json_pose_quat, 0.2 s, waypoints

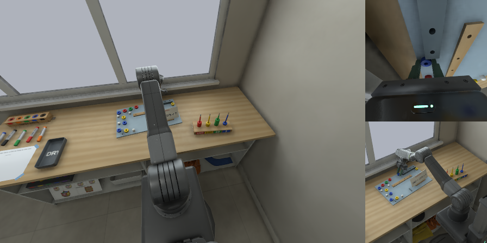R 779 80 24, -4 42 -91, -100 -10 0, 29. Base. Head -11 49. Camera -90 -15 764, 64 -13 -76, -20 -98 0
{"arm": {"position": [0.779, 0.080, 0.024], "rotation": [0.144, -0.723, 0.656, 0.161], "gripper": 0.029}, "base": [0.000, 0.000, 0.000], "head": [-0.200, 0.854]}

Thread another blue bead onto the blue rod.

{"arm": {"position": [0.778, 0.078, 0.040], "rotation": [0.144, -0.723, 0.656, 0.160], "gripper": 0.000}}
